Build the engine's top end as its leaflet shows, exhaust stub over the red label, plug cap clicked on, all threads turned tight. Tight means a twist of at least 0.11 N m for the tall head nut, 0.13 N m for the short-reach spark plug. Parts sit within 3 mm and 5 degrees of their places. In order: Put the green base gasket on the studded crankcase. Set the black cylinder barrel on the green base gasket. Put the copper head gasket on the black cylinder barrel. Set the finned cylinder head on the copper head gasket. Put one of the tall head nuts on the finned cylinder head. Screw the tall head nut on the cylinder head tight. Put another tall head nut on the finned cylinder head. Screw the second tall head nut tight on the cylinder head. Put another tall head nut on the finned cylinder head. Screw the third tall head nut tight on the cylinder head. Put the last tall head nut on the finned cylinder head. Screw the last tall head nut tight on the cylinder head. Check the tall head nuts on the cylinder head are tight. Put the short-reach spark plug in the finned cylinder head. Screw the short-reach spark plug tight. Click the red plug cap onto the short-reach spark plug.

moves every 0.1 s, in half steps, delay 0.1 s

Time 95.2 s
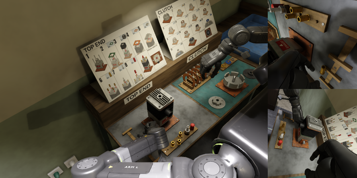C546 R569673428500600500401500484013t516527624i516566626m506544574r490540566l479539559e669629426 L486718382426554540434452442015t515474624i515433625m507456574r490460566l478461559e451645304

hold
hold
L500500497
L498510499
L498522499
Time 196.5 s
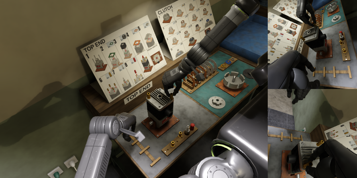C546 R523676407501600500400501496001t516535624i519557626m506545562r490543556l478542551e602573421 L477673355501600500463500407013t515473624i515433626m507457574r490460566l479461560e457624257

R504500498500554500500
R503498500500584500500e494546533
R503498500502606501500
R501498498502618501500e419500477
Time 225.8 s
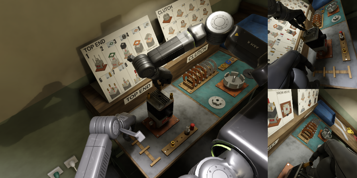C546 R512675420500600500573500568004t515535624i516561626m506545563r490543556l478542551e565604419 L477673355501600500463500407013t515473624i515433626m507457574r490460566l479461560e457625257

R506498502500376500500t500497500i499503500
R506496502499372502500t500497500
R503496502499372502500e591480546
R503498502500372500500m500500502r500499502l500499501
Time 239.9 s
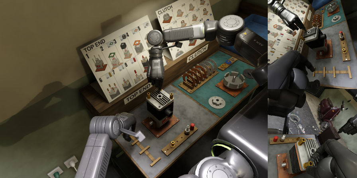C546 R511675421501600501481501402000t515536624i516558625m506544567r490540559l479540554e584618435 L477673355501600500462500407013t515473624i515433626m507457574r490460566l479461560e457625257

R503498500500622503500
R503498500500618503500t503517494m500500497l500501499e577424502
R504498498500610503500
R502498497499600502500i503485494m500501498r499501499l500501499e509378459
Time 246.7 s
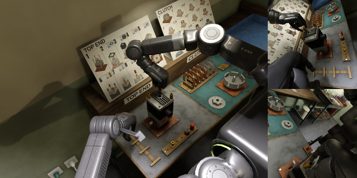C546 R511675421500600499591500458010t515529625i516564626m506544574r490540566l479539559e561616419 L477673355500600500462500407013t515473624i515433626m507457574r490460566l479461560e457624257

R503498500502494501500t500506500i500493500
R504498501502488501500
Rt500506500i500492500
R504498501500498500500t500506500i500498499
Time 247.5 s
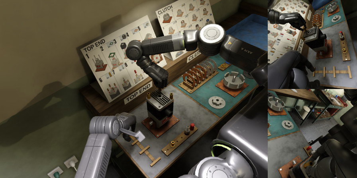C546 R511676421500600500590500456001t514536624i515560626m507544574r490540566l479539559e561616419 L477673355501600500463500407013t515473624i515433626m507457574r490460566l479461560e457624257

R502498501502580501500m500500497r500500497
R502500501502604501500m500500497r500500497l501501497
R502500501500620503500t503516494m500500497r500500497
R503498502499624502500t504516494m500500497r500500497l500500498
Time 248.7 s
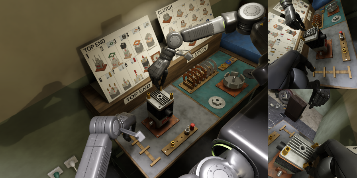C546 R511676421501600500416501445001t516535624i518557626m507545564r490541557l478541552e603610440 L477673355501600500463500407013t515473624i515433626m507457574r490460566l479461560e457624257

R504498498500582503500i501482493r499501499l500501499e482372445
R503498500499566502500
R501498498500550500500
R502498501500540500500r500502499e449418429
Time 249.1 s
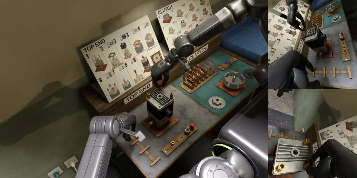C546 R511676421500600500400500492001t516535624i516557626m507545563r490542556l478542551e602588432 L477673355500600500463500407013t515473624i515433626m507457574r490460566l479461560e457624257

R503498500500536500500e456440440
R503498500500536500500e471464459
R503498500498536499500e482482478
R503500500500538500500e497502500
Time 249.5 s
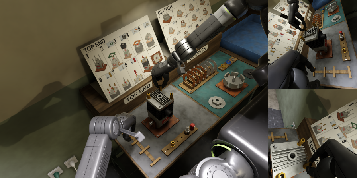C546 R511676421501600500401501516001t516535624i516557626m507545563r490543556l478542550e595576421 L477673355501600500463500407013t515473624i515433626m507457574r490460566l479461560e457625257

R503500500500556500500e506528528
R503498500500580503500e502546537
R503498500500602503500e482562539
R503498500500614500500e455564525
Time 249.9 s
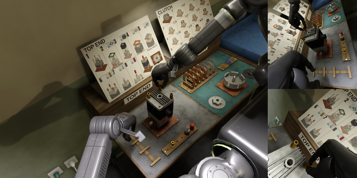C546 R512676421500600500415500553001t516535624i516557626m507545563r490543556l478542550e595580424 L477673355500600500462500407013t515473624i515433626m507457574r490460566l479461560e457624257

R500498500500620500500e432568513
R500498500500624500500e420568501
R501498498500624500500
R501498498500624500500
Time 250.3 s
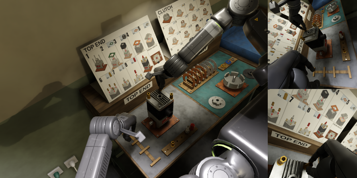C546 R512676421499600500477500597001t515534624i516557626m507545563r490543556l478542550e585592427 L477673355500600500463500407013t515473624i515433626m507457574r490460566l479461560e457624257

R501498498498622499500
R501498498498622499500
R501498498498610499500e441538469
R501498498500592500500e455542480
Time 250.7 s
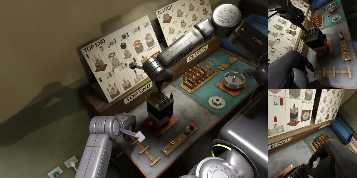C546 R512676421500600500552500585001t514535624i516557626m507545563r490543556l478542550e570599422 L477673355500600500463500407013t515473624i515433626m507457574r490460566l479461560e457624257

R501498498500560500500t506519493e477540494
R501498498497530500500
hold
hold
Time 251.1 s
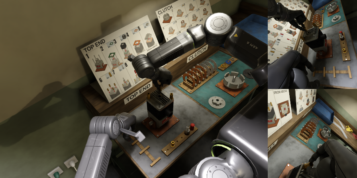C546 R512676421500600501579500562001t513535624i516557626m507545563r490543556l478542550e565606420 L477673355500600500462500407013t515473624i515433626m507457574r490460566l479461560e457625257

hold
Rt504509497i502491497 L513508503500498500500
Rt500499500i500499500 L527520508500494500500
Ri500501500 L551540519500488500500
R503496500t500498500i499501500 L569556529497480500500
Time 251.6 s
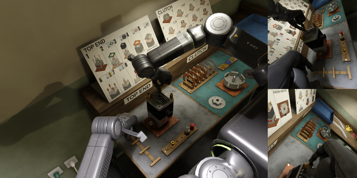C546 R512676421500600500579500562002t513535624i516559626m507545563r490543556l478542550e565606420 L479675356501600500464500407013t515473624i515433626m507457574r490460566l479461560e456625258

R503488500t501498500i500501499 L587570535496474499500e472500577
R506476499500498500500t500497500i500502499 L591574536497468498500
R514456501500484500500t501493500i500508499m500498503r500498504l500498503e517452495 L594576538497466498500
R530444501500464500500t501495500i499508499m500497505r500499503l500499503e539428502 L594574538496464499500
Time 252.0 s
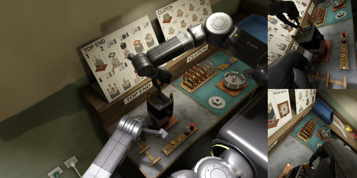C546 R512674421500600500579500562006t513532624i516561626m507545563r490543556l478542550e565605420 L493687362501600497478497402013t515473624i515433626m507457574r490460566l479461560e451625271

R559452506500434500500i499504500m500499507r500498506l501498506e577422525 L597574538496464502500
R584476510500412500500l501499503e610444548 L596574537499464504500
R594492513500398500500i500499500m500500504r500500504e631462557 L592574532502468504500
R591498510498392499500m500500502r500500502l500500502e642484558 L581572526505474504500
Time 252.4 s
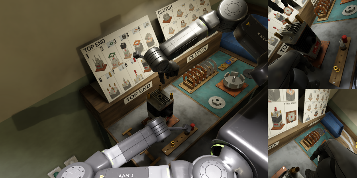C546 R520666422500600500551500586013t514527624i515568626m507543570r490541562l479540556e578593424 L510702368502600495501494400013t515473624i515433626m507457574r490460566l479461560e449635298

R582502506498392499500m500500502r500500502 L553558511508482503500
R579502503498390499500t501500500m500500502r500500502 L527546498509490502500
R576502504500392500500r500500502l500500502 L508524493
R576502504500392500500m499501502r500499501e692542518 L501510493504498501500
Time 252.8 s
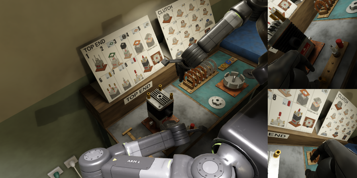C546 R536667424500600499483501599013t515527624i515567625m507542572r490541564l478540558e606592434 L522714372500600498514498401013t515473624i515433626m507457574r490460566l479461560e454651313

R575502505500396500500r500499501e686554499 L500500497
R571502507500402500500e679560483
R566502506500410500500e655564471
R563502507500418500500e631562463
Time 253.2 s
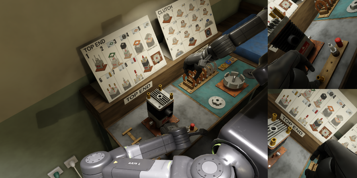C546 R550667425500600499425501566013t515527624i515567625m506543574r490540566l478540559e641601435 L522715371500600500515500401013t515473624i515433626m507457574r490460566l479461560e455652312

R559500506500424500500e606558461
R561506507500426500500e589560461
R565512508500426500500e575564462
R556520506502434501500e553556471
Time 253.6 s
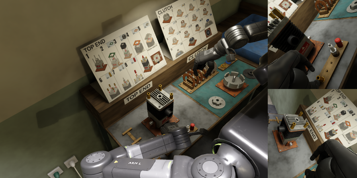C546 R562668427500600499402500521013t515527624i515567625m506543574r490540566l478540559e663612428 L522715371500600500515500401013t515473624i515433626m507457574r490460566l479461560e455652312

R536526503502450501500e527536485
R514524498501470498500e506518499
R501514498501486498500e495504503
hold
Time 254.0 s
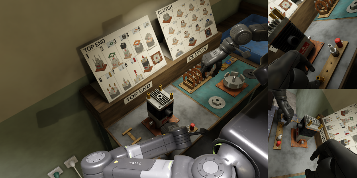C546 R570672428500600500401500487013t515527624i515567625m506543574r490540566l478540559e670620425 L522715371500600500515500401013t515473624i515433626m507457574r490460566l479461560e455652312

hold
hold
hold
hold
L497500498
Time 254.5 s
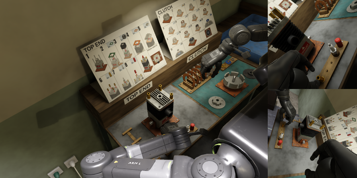C546 R570673428500600500401500485013t515527624i515567625m506543574r490540566l478540559e670620425 L522715371500600500515500401013t515473624i515433626m507457574r490460566l479461560e455652312

R497498498 L495500496
hold
hold
hold
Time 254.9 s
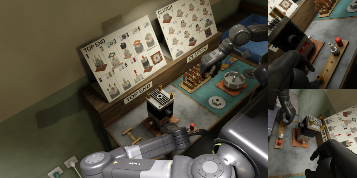C546 R569673428500600500401500485013t515527624i515567625m506543574r490540566l478540559e670620425 L521715371500600500515500401013t515473624i515433626m507457574r490460566l479461560e455652311

L500506497
L500516497
L500526497
L498530499500502500500
L498524499
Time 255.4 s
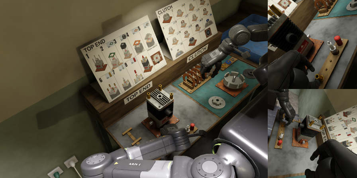C546 R569673428500600500401500485013t515527624i515567625m506543574r490540566l478540559e670620425 L521718371500600500515500401013t515473624i515433626m507457574r490460566l479461560e455654311

L498516499
L500508497
hold
hold
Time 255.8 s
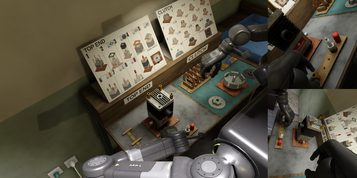C546 R569673428500600500401500485013t515527624i515567625m506543574r490540566l478540559e670620425 L521722371500600500514500401013t515473624i515433626m507457574r490460566l479461560e456656310

hold
Lt500497500i500504500
Lt500495500i500506500
Lt500495500
Lt500495500i501506500
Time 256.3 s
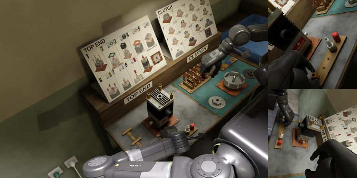C546 R569673428500600500401500485013t515527624i515567625m506543574r490540566l478540559e670620425 L521722371500600500514500401007t515469624i515438626m507457574r490460566l479461560e456656310

Lt500495500i501506500
Lt500495500i501506500
Lt500497499i500504499
Lt501492497i501509496m500500498r500500498l500500498
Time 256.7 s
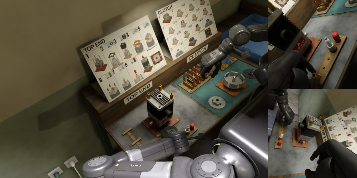C546 R569673428500600500401500485013t515527624i515567625m506543574r490540566l478540559e670620425 L521722371500600500514500401002t515466625i516442627m507457574r490460566l479461560e456656310

Lt501486495i502514494m500500497r500500497
Lt502485495m500500497l501500497
L500496500i502514495m500500497r500500497
L500488500m500500497r500500497l501500497
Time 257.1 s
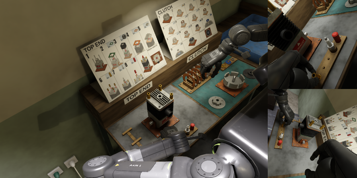C546 R569673428500600500401500485013t515527624i515567625m506543574r490540566l478540559e670620425 L521722371500600500514500401001t515465624i516443625m507456572r490460563l479461557e456656310

L500476500500498500500m500500497r500500497
L499456502496492499500m500500497r500500497l500500498
L497436508493482499500m500500497r500499497l500500498e500472533
L496410515494460501500e509472560
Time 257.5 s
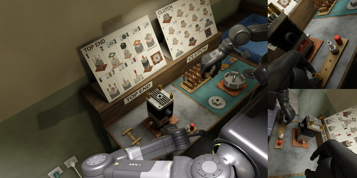C546 R569673428500600500401500485013t515527624i515567625m506543574r490540566l478540559e670620425 L521717371500600499517499401001t515465624i516443625m507456568r490460560l479461554e455655311

L494392518496436502500m500500497r500499498l500499498e522474586
L490382523498414503500e535468611
L484380530500400503500e545434627
L475384541503392505500m500499498r499499499l500499499e551390626
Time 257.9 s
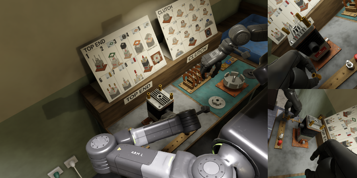C546 R569673428500600500401500485013t515527624i515567625m506543574r490540566l478540559e670620425 L520697375501600496556496417001t515465624i516443625m507456565r490459558l479460552e458649325

R498498499 L467388553503388505500e551348606
L462398562502392504500e550338575
L458408566503398502500r500499499l500499499e549352548
L459426565502414501500e545380530
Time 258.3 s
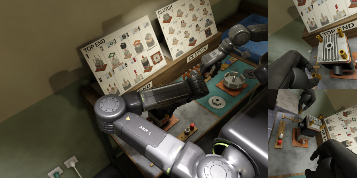C546 R569673428500600500401500485013t515527624i515567625m506543574r490540566l478540559e669620425 L514677385500600499596499473002t515465624i516443625m507455563r490458557l478459551e467625344

L467448555502434501500e542408520
L480482535500460500500e532446515
L490508515502480501500e520476510
L497516500
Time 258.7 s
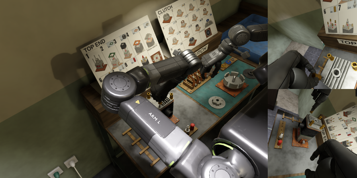C546 R569673428500600500401500485013t515527624i515567625m506543574r490540566l478540559e669620425 L509670395500600499599500513002t515465624i516443625m507455563r490458556l478458551e475607349

hold
hold
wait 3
L501502496e502496501
L499506494e504488501
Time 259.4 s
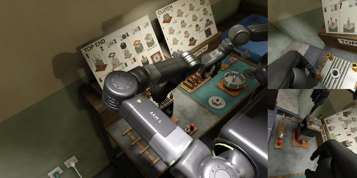C546 R569673428500600500401500485013t515527624i515567625m506543574r490540566l478540559e669620425 L509671395500600500599500514002t515465624i516443625m507455563r490458556l478458551e476606350

L499506494e507482501
L498504496e509484502
L500504497e509484502
L500504497e509484502
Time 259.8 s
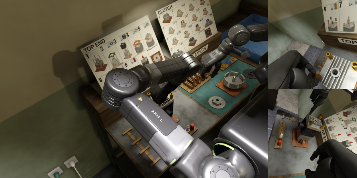C546 R569673428500600500401500485013t515527624i515567625m506543574r490540566l478540559e669620425 L509673395500600500599500513002t515465624i516443625m507455563r490458556l478458551e477604350

L500506497e510486503
L500508497e510486503
L500506497e509488502
hold
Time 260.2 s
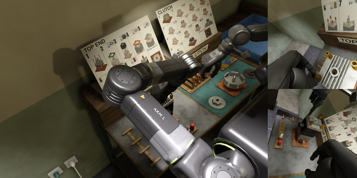C546 R569673428500600500401500485013t515527624i515567625m506543574r490540566l478540559e669620425 L509674395499600500599501514002t515465624i516443625m507455563r490458556l478458551e478601350

L500500497500504500500
L500500497500512500500
L500500497500532500500
L500500497501552498500
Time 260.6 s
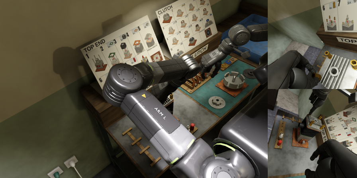C546 R569673428500600500401500485013t515527624i515567625m506543574r490540566l478540559e669620425 L508675395499600500599501511001t515465624i516442626m507455563r490458556l478458551e479600350

L498500499501584498500
L498500499500608500500
L498500499500624500500
L498500499500628500500
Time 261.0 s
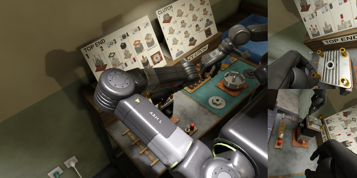C546 R569673428500600500401500485013t515527624i515567625m506543574r490540566l478540559e669620425 L508675395500600500593500463001t515465624i516442626m507455563r490458556l478458551e472599342

L500500497500628500500
L500500497500626500500e438518391
L500500497501616498500
L500500497501604498500
